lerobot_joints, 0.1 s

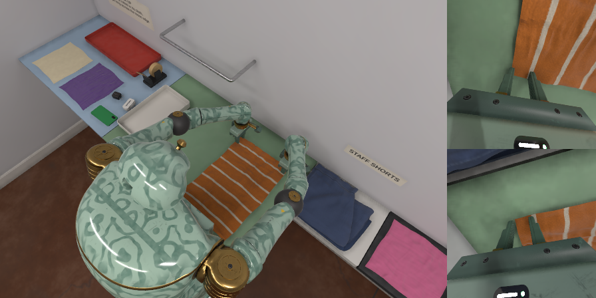R joints 79 8 -86 37 106 -91 -33, 621 -146 14, -1 1 -100, -100 2 1, 30. L joints 78 6 -82 37 102 -93 -31, 615 120 15, -1 0 -100, -100 2 1, 30. Torso joints 318. Base. Camera 17 -284 1129, 39 33 -86, 64 -77 -1
{"right_j1.pos": 79.2, "right_j2.pos": 8.3, "right_j3.pos": -86.5, "right_j4.pos": 36.6, "right_j5.pos": 105.7, "right_j6.pos": -90.5, "right_j7.pos": -32.8, "right_grip.pos": 27, "left_j1.pos": 77.8, "left_j2.pos": 5.8, "left_j3.pos": -82.4, "left_j4.pos": 37.4, "left_j5.pos": 101.5, "left_j6.pos": -93.2, "left_j7.pos": -31.3, "left_grip.pos": 27, "t1.pos": 318.3, "forward.pos": 0.0, "left.pos": 0.0, "turn_left.pos": 0.0}

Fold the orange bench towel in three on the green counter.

{"right_j1.pos": 79.2, "right_j2.pos": 8.4, "right_j3.pos": -86.5, "right_j4.pos": 36.6, "right_j5.pos": 105.7, "right_j6.pos": -90.5, "right_j7.pos": -32.8, "right_grip.pos": 27, "left_j1.pos": 77.8, "left_j2.pos": 5.5, "left_j3.pos": -82.4, "left_j4.pos": 36.7, "left_j5.pos": 101.5, "left_j6.pos": -93.0, "left_j7.pos": -31.7, "left_grip.pos": 27, "t1.pos": 318.3, "forward.pos": 0.1, "left.pos": 0.0, "turn_left.pos": 0.0}
